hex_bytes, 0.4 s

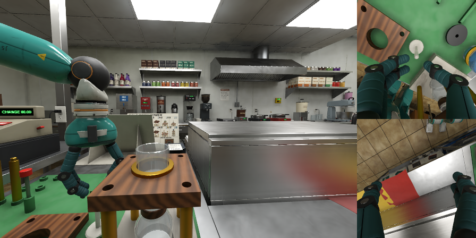R 391 -76 58, 0 100 0, -95 0 33, 126, tips 0 -75 146, 12 74 147, -12 74 147. L -183 160 255, 1 100 0, 84 0 55, 25, tips 0 22 146, 12 -21 147, -12 -20 147. Base. Head 19 4. Camera 284, 0 7 100, 100 0 0

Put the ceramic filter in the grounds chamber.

8008008008008008000008008008008008008008008008007FA7FB89B800800800CB7800800800800800800800800800800800800800800
